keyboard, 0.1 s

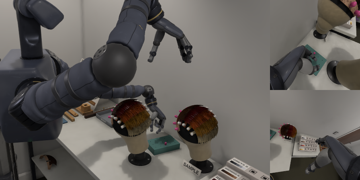R 115 231 896, 0 100 0, 98 0 21, 96, tips 15 -12 123, 21 106 124, 4 106 125, -13 107 122, -28 104 102. L 129 744 1348, -30 76 -57, -95 -27 14, 6, tips 14 -31 125, 16 -62 126, 7 -44 74, -10 -40 66, -21 -39 60. Base. Camera 849, 1 36 93, 100 -3 0

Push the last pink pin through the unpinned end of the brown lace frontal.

L> d11 f3 s4 i2 e2 l3 x1
